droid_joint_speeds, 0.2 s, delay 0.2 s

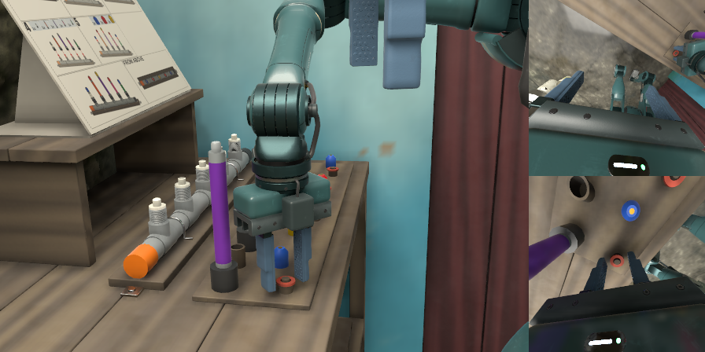R joints 97 16 -116 97 -86 65 -40, 426 -37 30, 0 0 -100, -88 -48 0, 38. L joints 128 54 -98 112 -60 102 -120, 368 224 321, 0 0 -100, 0 -100 0, 110. Torso joints 359. Base. Camera 453 629 365, -1 -96 -29, -100 2 -4

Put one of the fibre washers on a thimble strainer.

[0.00, 0.00, 0.00, 0.00, 0.00, 0.00, 0.00, 0.80, 0.00, 0.00, 0.00, 0.00, 0.00, 0.00, 0.00, 0.00, 0.000, 0.000, 0.000, 0.00]
